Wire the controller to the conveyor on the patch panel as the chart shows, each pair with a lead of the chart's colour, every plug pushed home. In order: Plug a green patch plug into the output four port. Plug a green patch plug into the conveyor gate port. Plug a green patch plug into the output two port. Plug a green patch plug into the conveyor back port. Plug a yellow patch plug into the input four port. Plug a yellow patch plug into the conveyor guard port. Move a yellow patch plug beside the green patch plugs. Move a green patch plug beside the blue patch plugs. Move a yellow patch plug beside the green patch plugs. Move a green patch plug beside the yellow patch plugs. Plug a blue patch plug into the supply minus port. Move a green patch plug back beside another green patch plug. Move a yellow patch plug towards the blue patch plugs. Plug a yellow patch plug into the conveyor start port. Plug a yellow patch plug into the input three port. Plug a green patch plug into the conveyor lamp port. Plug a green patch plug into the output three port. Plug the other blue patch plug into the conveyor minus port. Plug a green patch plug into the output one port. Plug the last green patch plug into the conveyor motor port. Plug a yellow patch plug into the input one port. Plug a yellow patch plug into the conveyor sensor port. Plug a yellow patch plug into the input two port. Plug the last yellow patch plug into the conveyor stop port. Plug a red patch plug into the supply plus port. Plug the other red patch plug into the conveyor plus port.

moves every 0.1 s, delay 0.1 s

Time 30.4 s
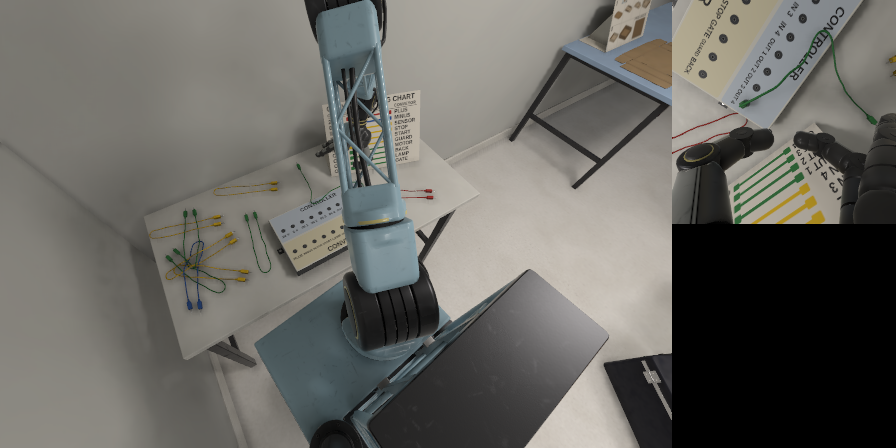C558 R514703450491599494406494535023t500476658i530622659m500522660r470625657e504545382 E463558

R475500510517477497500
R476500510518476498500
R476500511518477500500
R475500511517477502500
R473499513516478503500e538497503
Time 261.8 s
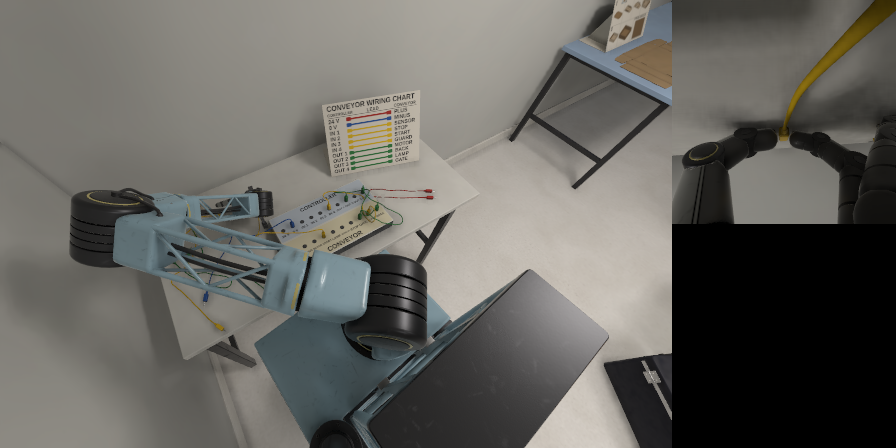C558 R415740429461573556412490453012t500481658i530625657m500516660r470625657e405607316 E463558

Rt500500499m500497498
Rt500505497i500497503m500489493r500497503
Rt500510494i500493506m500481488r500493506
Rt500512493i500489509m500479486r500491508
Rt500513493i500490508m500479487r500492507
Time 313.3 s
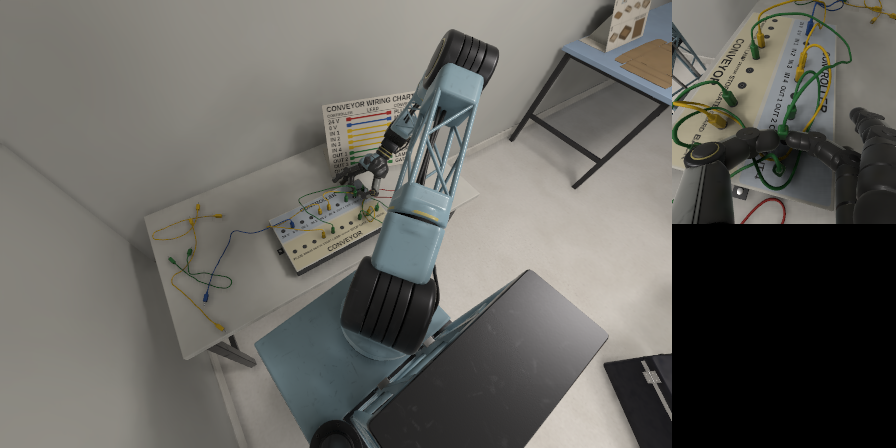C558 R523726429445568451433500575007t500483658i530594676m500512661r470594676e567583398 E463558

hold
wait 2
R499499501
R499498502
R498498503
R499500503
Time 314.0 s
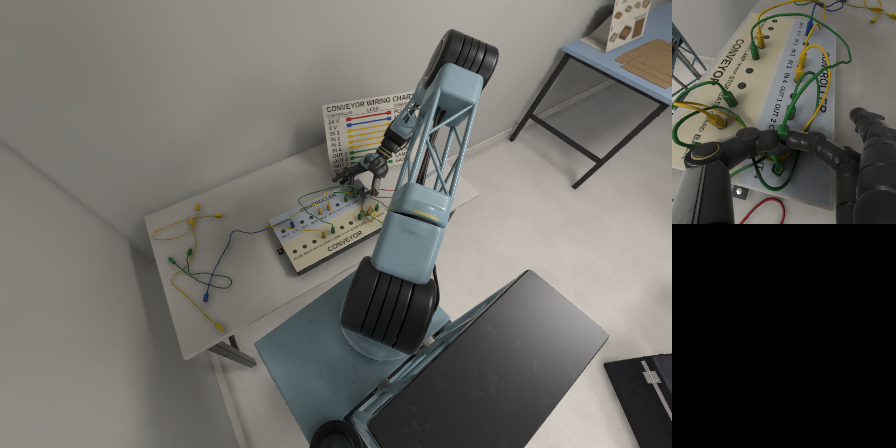C558 R523725430445568451433500575007t500483658i530594676m500512661r470594676e567583399 E463558

hold
R500502500
R500502500
R500502500
R500502500
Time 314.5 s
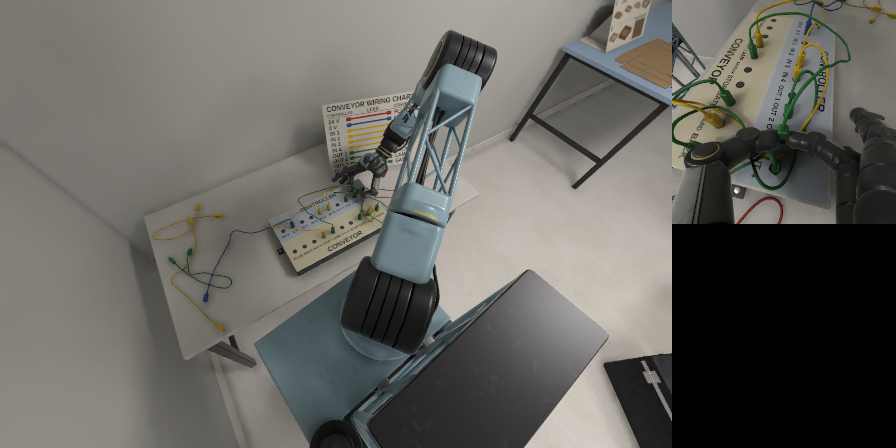C558 R523726430445568451433500575006t500483658i530594676m500512661r470594676e567584399 E463558

R500502500
R500503500t500508496m500487493
R500504500t500509495m500485491
R500500500t500511494m500482489
Rt500512493m500480487
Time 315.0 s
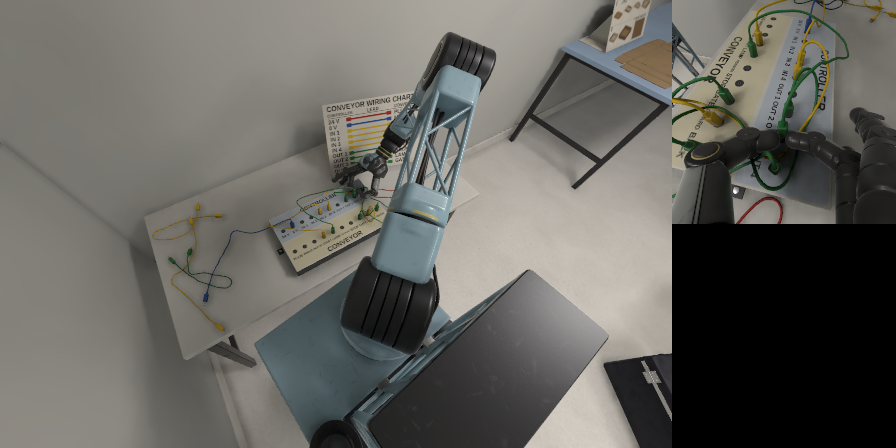C558 R523727431445568451433500575006t500483658i530594676m500512660r470594676e567584399 E463558

Rm500480488
hold
Rt500513493
hold
hold
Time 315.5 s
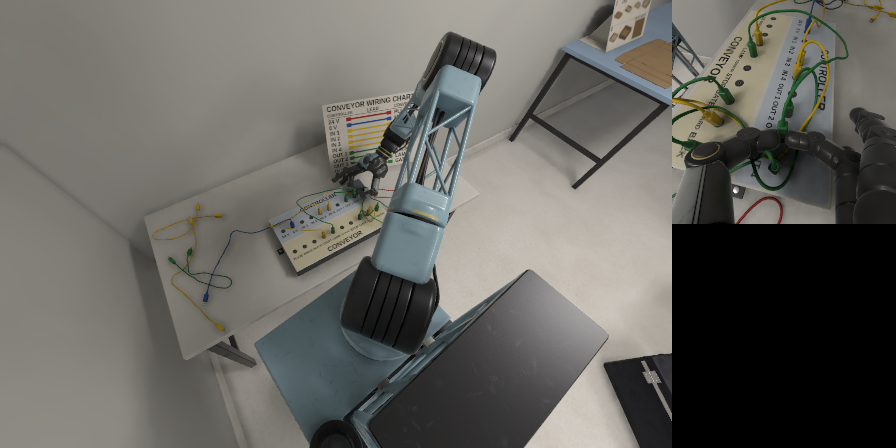C558 R523727430445568451433500575005t500483658i530594676m500512661r470594676e567584399 E463558

R499502499t500509495i500496502m500485491r500496502
R499504499t500508496i500498501m500487493r500498501
R499508499t500509495i500499501m500486492r500499501
R499511499t500510494i500502500m500483490r500502500
R499512499t500512494i500502499m500481489
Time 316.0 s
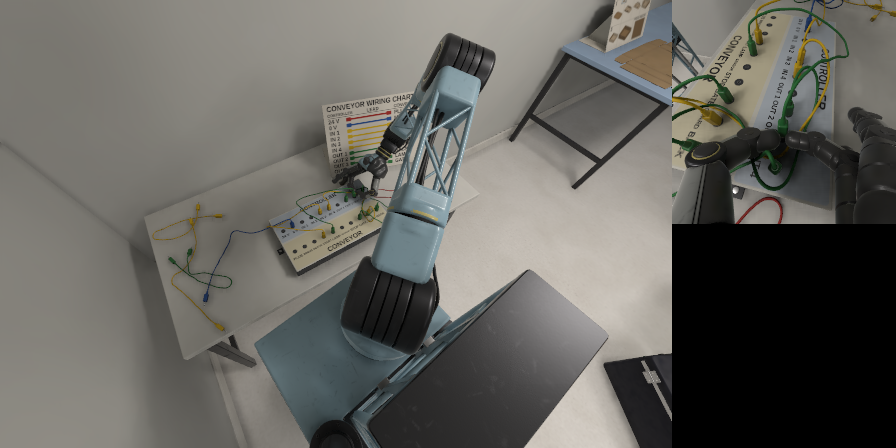C558 R523728431445568451433500575005t500483658i530593677m500512661r470593677e567585400 E463558

R499512499t500513492m500479487
R498510498t500515492m500477486
R498508498t500516491m500475484r500500499
hold
hold
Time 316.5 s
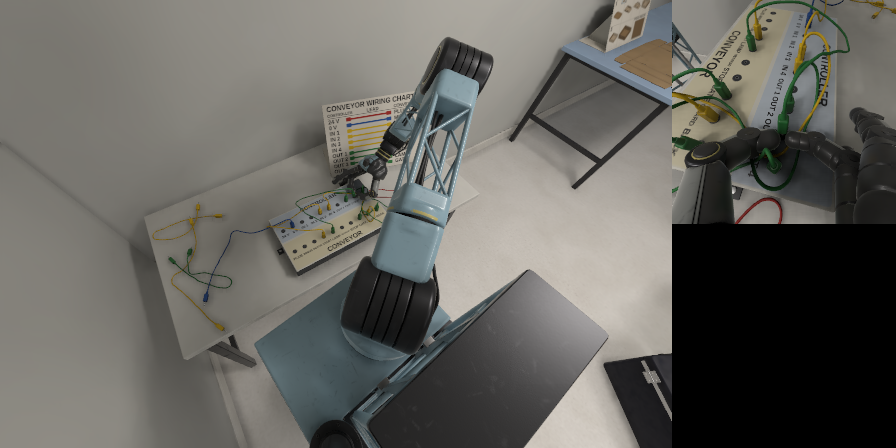C558 R523730431445568451433500574005t500483658i530594676m500511660r470594677e567587401 E463558

R499502498r500501500
R499498499
R499494498
R498490498
R498486498
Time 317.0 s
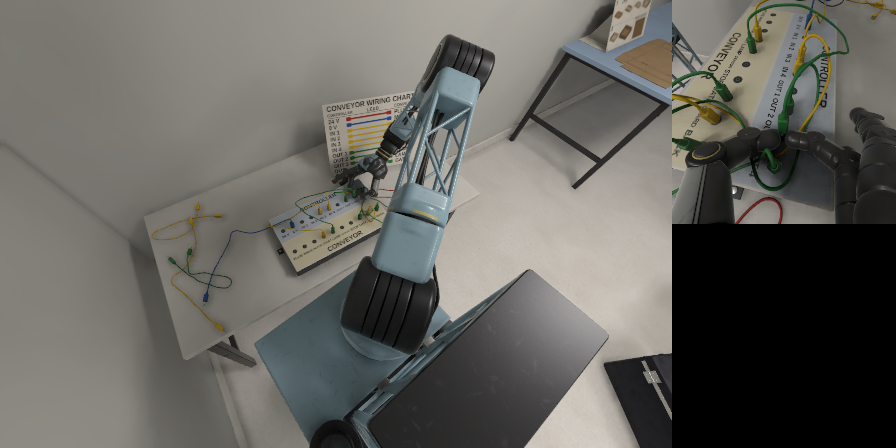C558 R523727430445568451433500575005t500483659i530594676m500511661r470595676e567584399 E463558

R498484499t500514492i500499501m500479487r500498500
R499488499t500510494i500497502m500484491r500496501
Rt500509495i500498501m500486492r500498501
Ri500499500
Ri500501499r500502500
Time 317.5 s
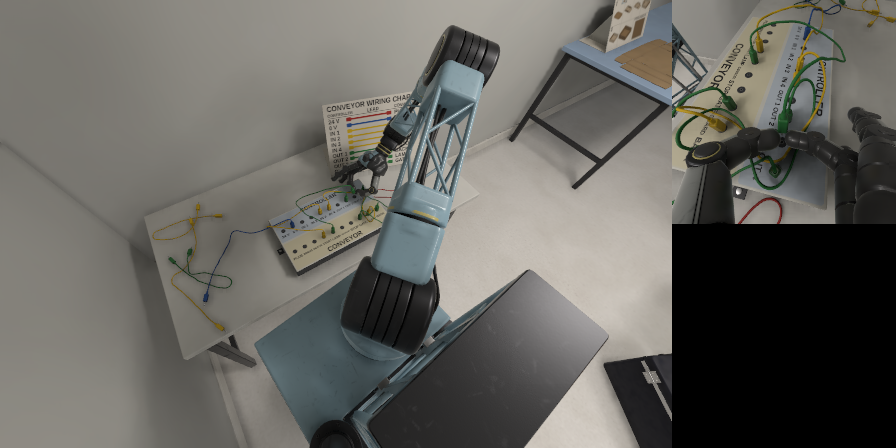C558 R522723430445568451433500575005t500483659i530592677m500511662r470592677e567581398 E463558

hold
hold
R499488500502500499500
R496475501506500498500
R484465505510501495500i500501500m500485491r500501499
R470466509513501493500m500486492
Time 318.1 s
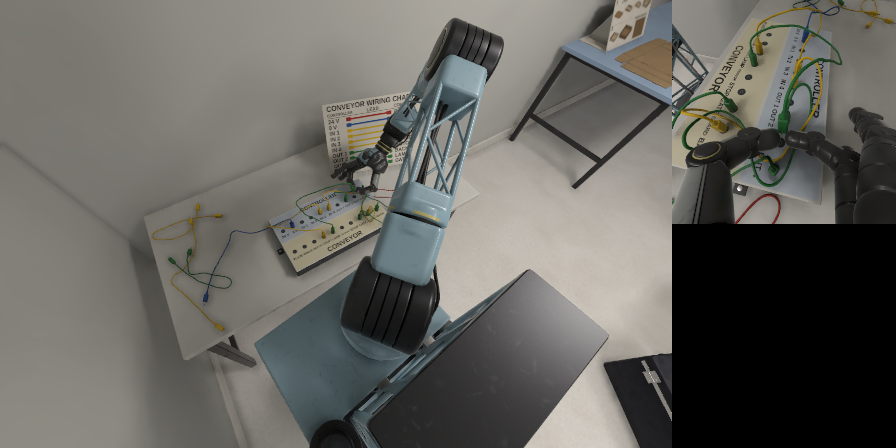C558 R521717431446572455434497575005t500483659i530593677m500511662r470594677e564570394 E463558

R455476515514501491500m500485491
R446488518514501490500t500511493m500483489
R442495519514501490500t500512493m500481488
R442497519514501490500t500514491m500479486
R447501516514502490500t500515490m500477484
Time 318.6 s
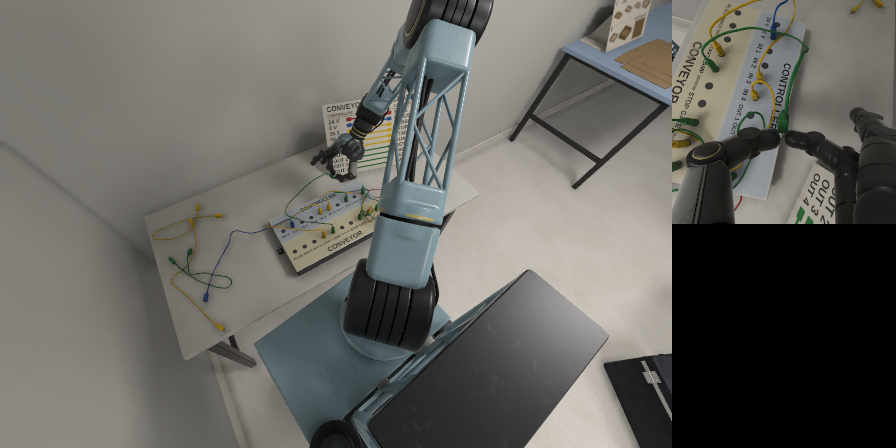C558 R496708439459588476434490574005t500483659i530594676m500511662r470595676e542553390 E463558

R452505513513502490500t500516489m500475482e451488497
R457510511513502489500e453492497
R462515509513502488500e452497498
R464518506513503488500e448501497
R468518505512502490500e447502496
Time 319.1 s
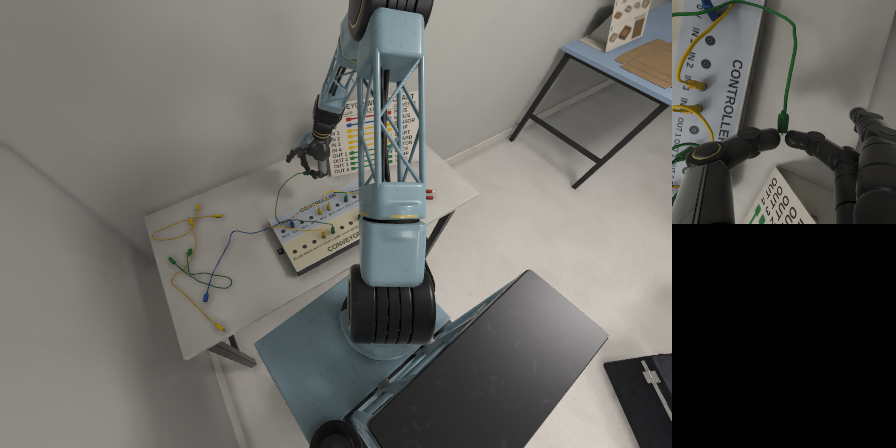C558 R473713446476597497434486574005t500483659i530594676m500511661r470595676e517551389 E463558

R473517504510502491500e447504495
R477516504509502491500e445506493
R479518504509502491500e442509491
R483525503509502491500e441515491
R488533502509502491500e439522492
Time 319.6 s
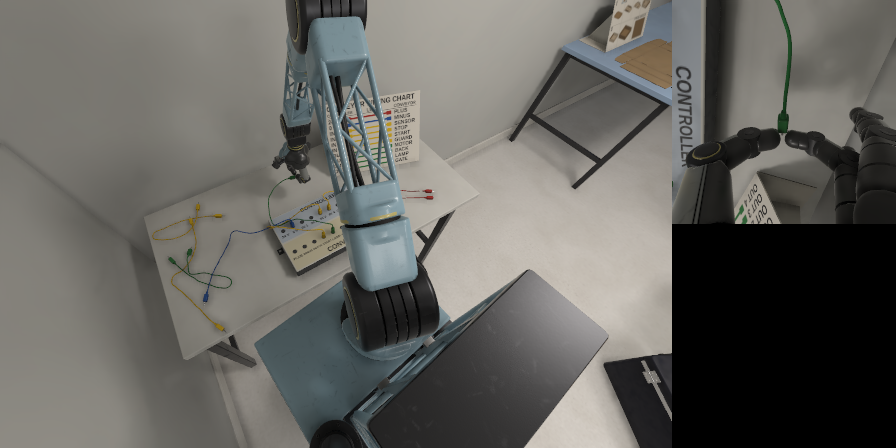C558 R460722449491599514435483574005t500483659i530594676m500511661r470595676e490555386 E463558

R491538501509502492500e437528491
R495535501508502493500e441529489
R499531500507501494500
R502519500
R502508500
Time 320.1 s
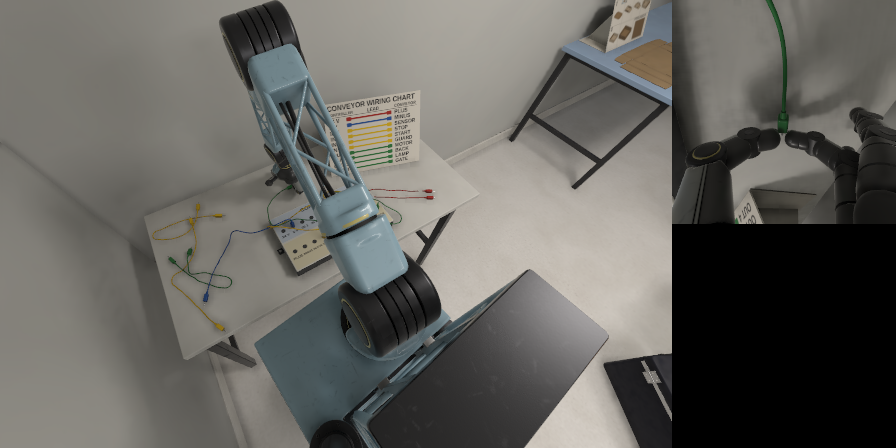C558 R457738449502596527435481573005t500483659i530594676m500511661r470595676e467567382 E463558

hold
Rt500513492i500499500m500479487r500498501
Rt500511494i500498501m500483490
Rt500512493i500499500m500481488
Rt500510494m500484490r500499500
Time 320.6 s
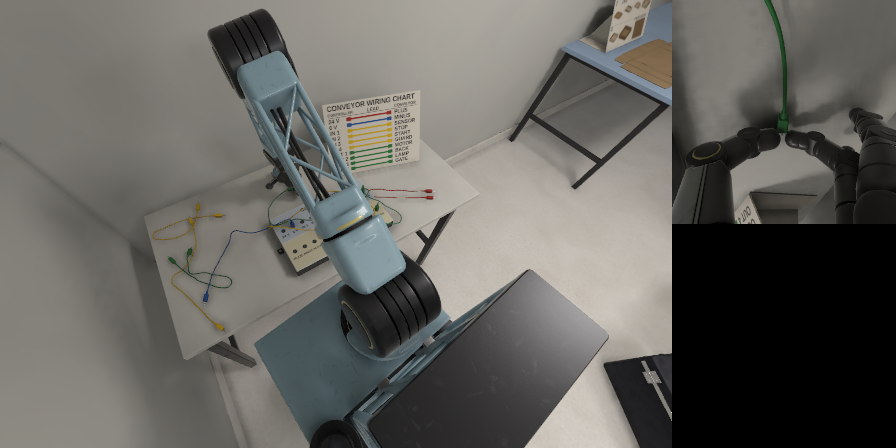C558 R457739450503596527435481573005t500483659i530593677m500511662r470593677e465568382 E463558

Rt500503498m500494497r500501500
R502502499t500499500i500501500m500500501
Rm500501500
Rt500498500m500501500
Ri500502499m500502499r500502499
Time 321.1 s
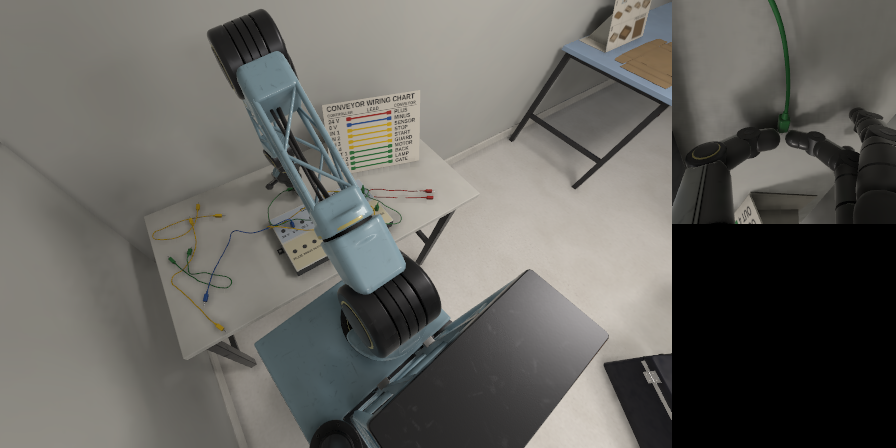C558 R457739449503596527434481573006t500483659i530594677m500512662r470595677e465568382 E463558

Rt500496500m500504500
Rt500494499i500512494m500509499r500512493
Rt500492499i500517491m500510499r500517490
Rt500495499i500517490m500507499r500517490
Rt500498500i500516489r500516489
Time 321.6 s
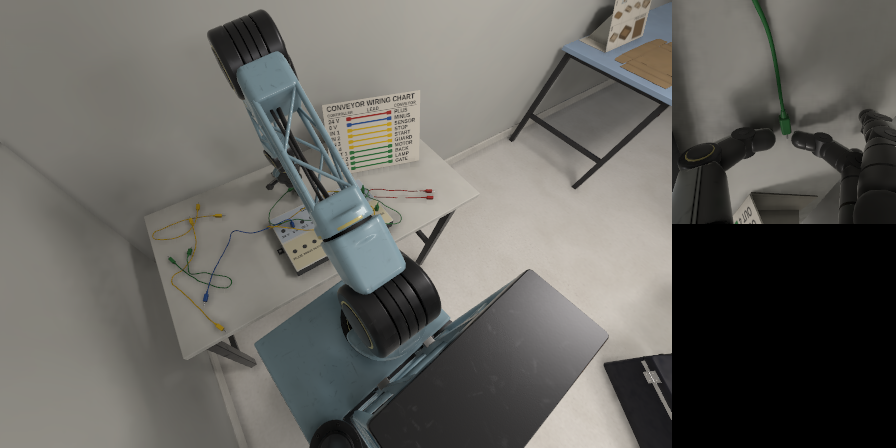C558 R457739449503596527434481573023t500475658i530610669m500522660r470610668e465568382 E463558

Ri500514490r500513490
Ri500510492r500510492
Ri500506495
hold
R500498500i500504496r500501499
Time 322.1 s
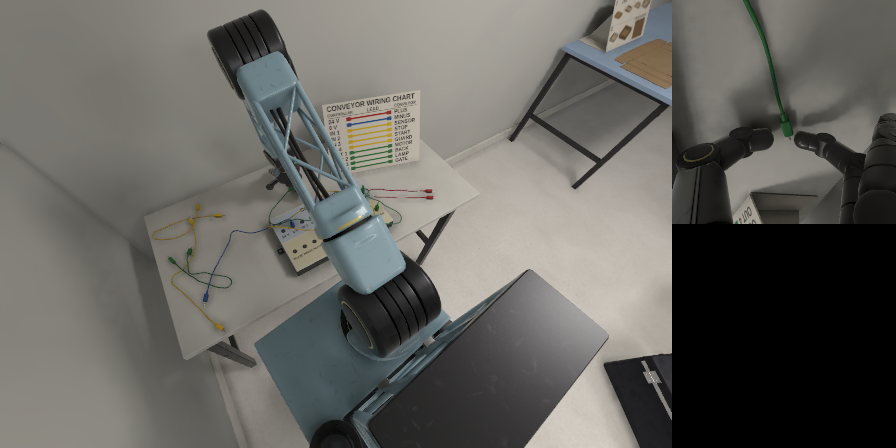C558 R457739449503596527434481573024t500475658i530623659m500523660r470624658e465568382 E463558

R500496500i500502498
R500489500
R500483500i500503497
R500479500
R500480500
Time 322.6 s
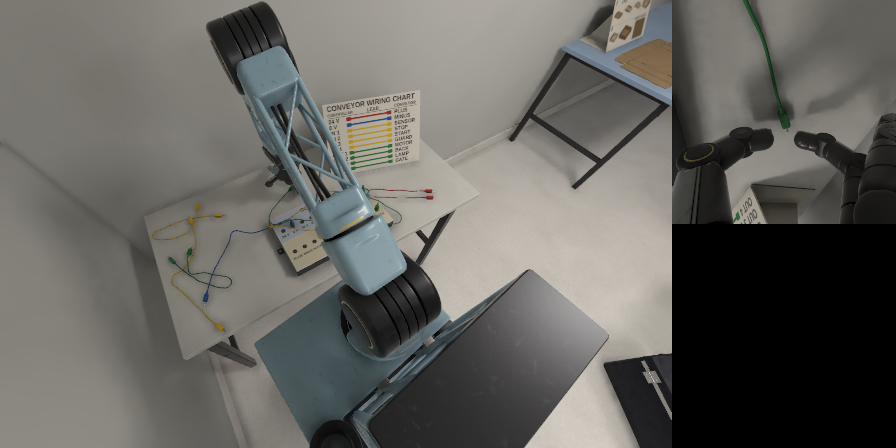C558 R457733449503596528435481573024t500475658i530623659m500523660r470624657e467563380 E463558

R500486500
R500492500
R500497500
hold
hold
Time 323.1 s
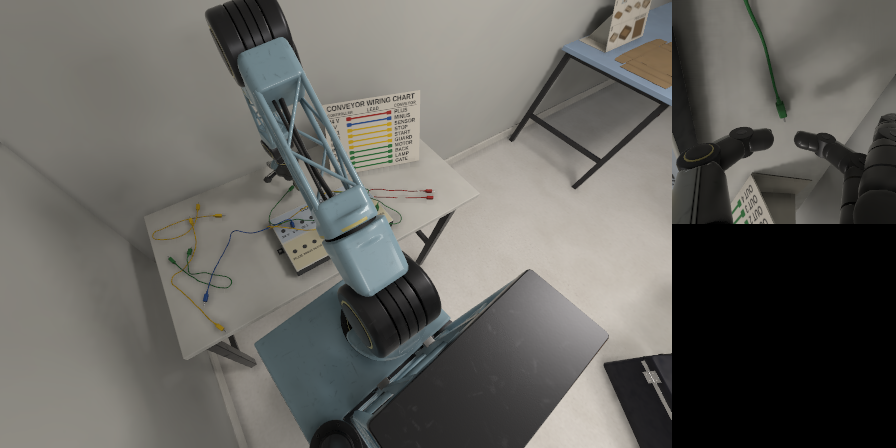C558 R457729449503596527434481573024t500475658i530623659m500523660r470624657e469560378 E463558

hold
R498499499501497497500
R496498498502492493500
R493499497504486489500
R493501497506483487500e457510474
R495508498505485489500e459516478
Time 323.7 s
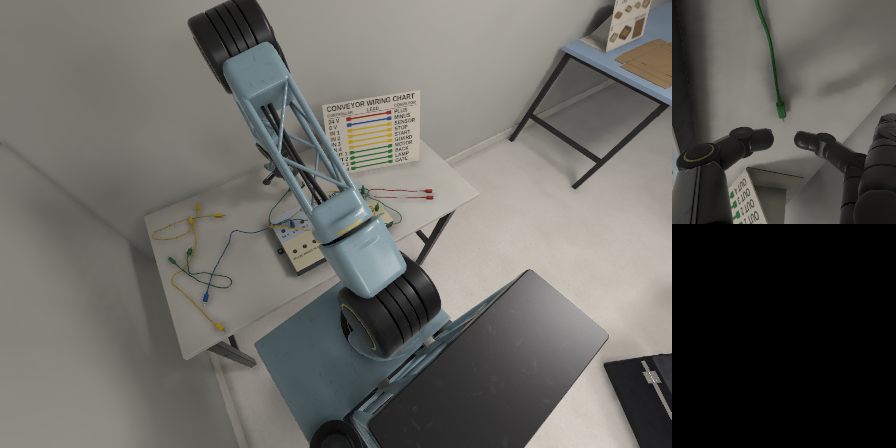C558 R456728449509594532423486562024t500475658i530623659m500523660r470624657e456562371 E463558

R496513499504490493500e465519483
R498511500e478515490
R500504500501499498500e490506495
Re496501497
R500500500
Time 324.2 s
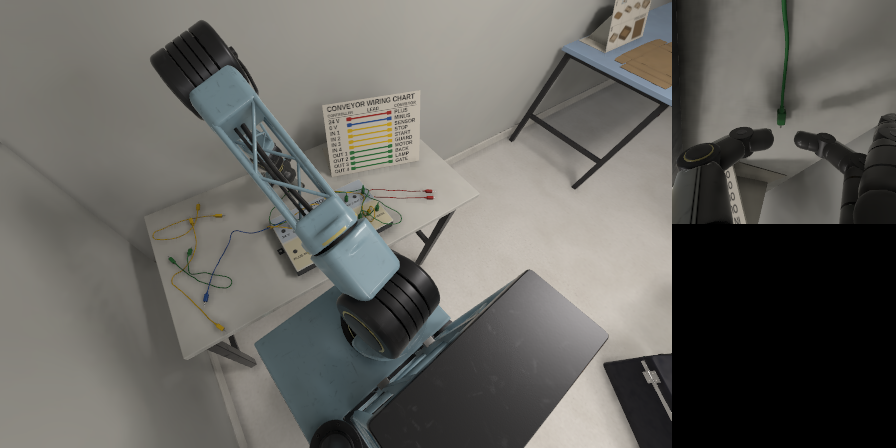C558 R454732449513592537415491552024t500475658i530623659m500523660r470624657e447567367 E463558

hold
hold
hold
hold
R501503499504500498500
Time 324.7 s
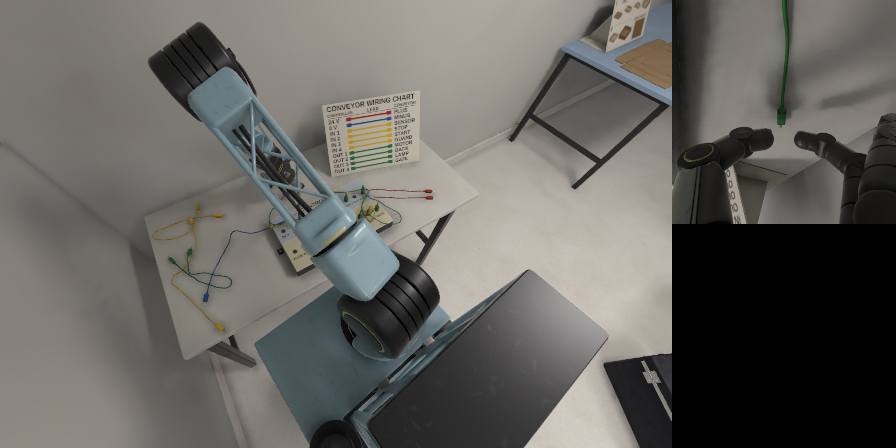C558 R454732448513592537415491552024t500475658i530623659m500523660r470624657e447568366 E463558

R501507499508501496500
R498509498510501494500
R498508499511501493500
R500507500511501493500
R499507499511502493500
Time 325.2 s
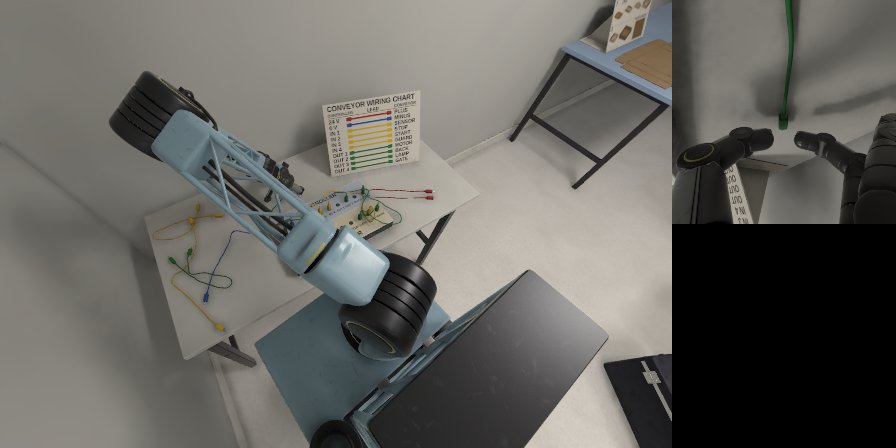C558 R455736448522584550415491552024t500475658i530623659m500523660r470624657e424584348 E463558

R499507500512502493500
R499508500512501493500
R499507499508500495500
R499507500
R501506501
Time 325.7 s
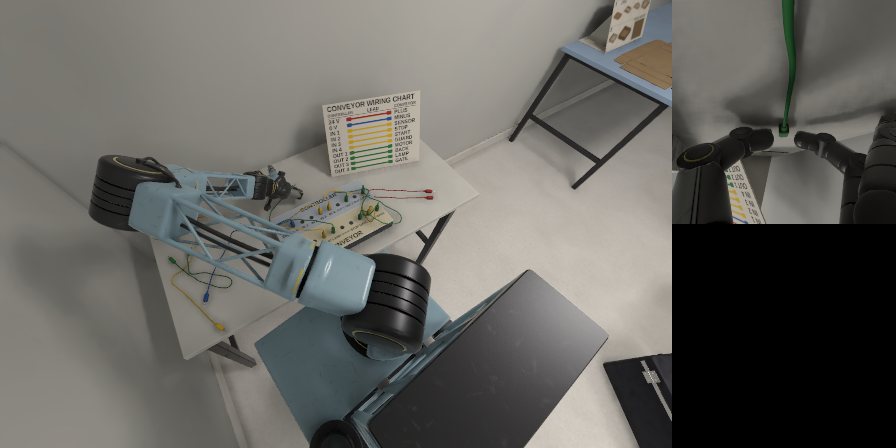C558 R455740449530573561416491553024t500475658i530623659m500523660r470624657e411604331 E463558

R500506500t500501500i500502498m500499500
R499505499t500505500m500495500
R499506500500500499500
R499507500m500495500
Rt500503501m500495500
